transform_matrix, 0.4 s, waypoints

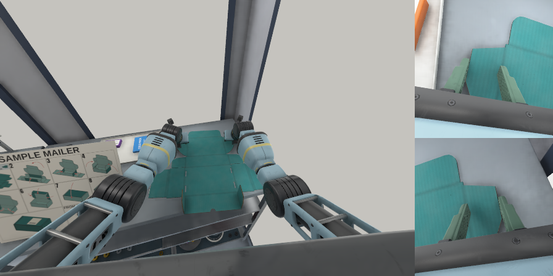R 698 -191 30, 58 7 -82, 0 -100 -8, 48. L 699 92 28, 57 -5 -82, 1 -100 7, 48. Base. Head -5 42. Camera 96 -7 598, 74 -6 -67, -9 -100 0
right matrix: 0.818 -0.003 0.575 0.698 -0.051 -0.996 0.067 -0.191 0.573 -0.084 -0.815 0.030; gripper: 0.048
left matrix: 0.820 0.012 0.572 0.699 0.048 -0.998 -0.049 0.092 0.570 0.068 -0.819 0.028; gripper: 0.048
base: 0.000 0.000 0.000
head: -0.085 0.734

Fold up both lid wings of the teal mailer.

right matrix: 0.811 0.006 0.585 0.698 -0.054 -0.995 0.086 -0.170 0.582 -0.101 -0.807 0.055; gripper: 0.046
left matrix: 0.806 0.001 0.592 0.697 0.056 -0.996 -0.075 0.072 0.590 0.094 -0.802 0.055; gripper: 0.046
